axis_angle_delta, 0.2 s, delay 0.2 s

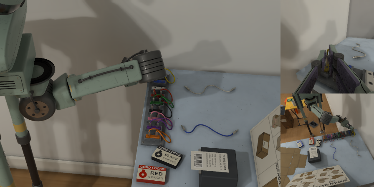R 640 342 58, 95 31 0, 31 -95 -1, 7. Base. Camera 449 -957 1015, 8 76 -64, 100 -10 0

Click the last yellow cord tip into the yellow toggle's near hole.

position: -0.2 -0.1 -1.7; gripper: 0.0
